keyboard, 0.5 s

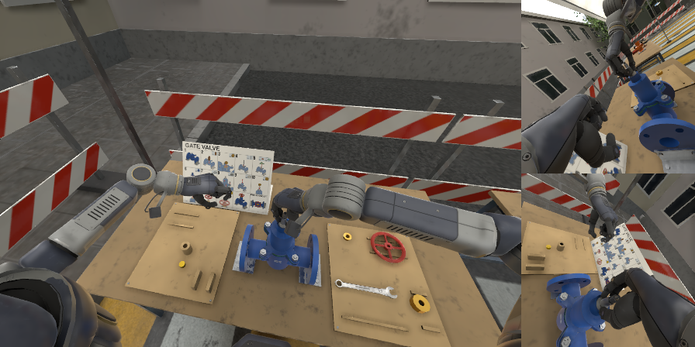R 67 494 310, -1 100 1, -64 -2 76, 13, tips 14 32 124, 23 60 125, 6 59 123, -10 41 59, -22 40 54. L -124 517 392, 44 89 9, -87 45 -18, 13, tips 18 -27 107, 17 -67 107, 6 -43 74, -10 -40 66, -22 -39 59. Base. Camera 1515, 0 70 71, 100 0 0

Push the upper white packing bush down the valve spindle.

R> f4 x13 ring 0 -1 1
